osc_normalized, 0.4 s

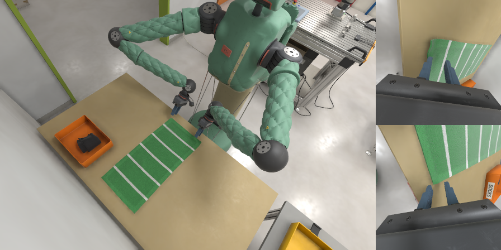R 468 -124 857, 59 1 -81, 81 0 59, 30. L 480 95 858, 59 0 -81, 81 0 59, 30. Base. Camera 1014 335 1924, -44 -27 -86, -66 74 10

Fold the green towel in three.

[-0.031, 0.003, 0.039, -0.005, 0.045, 0.000, 0.45, -0.031, -0.001, 0.039, 0.000, 0.044, 0.000, 0.45, 0.000, 0.000, 0.000]
